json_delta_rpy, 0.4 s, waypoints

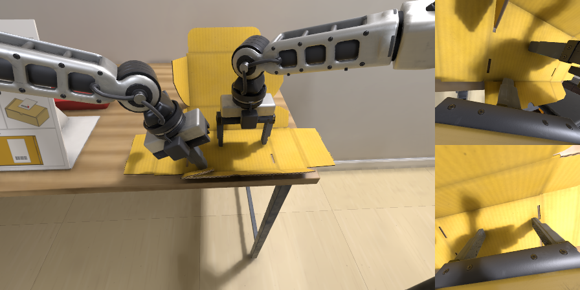R 479 -81 15, 0 0 -100, 2 -100 0, 99. L 397 21 30, 1 -40 -92, 2 -92 40, 0. Base. Head -2 47. Camera 117 -3 385, 68 -3 -73, -4 -100 0

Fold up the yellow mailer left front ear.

{"right": {"position": {"x": -0.8, "y": -2.7, "z": -16.0}, "rotation": {"roll": -1.8, "pitch": 0.3, "yaw": 0.1}, "grip": 0.91}, "left": {"position": {"x": 38.8, "y": 46.5, "z": 65.0}, "rotation": {"roll": 11.6, "pitch": -7.0, "yaw": 0.2}, "grip": 0.47}}
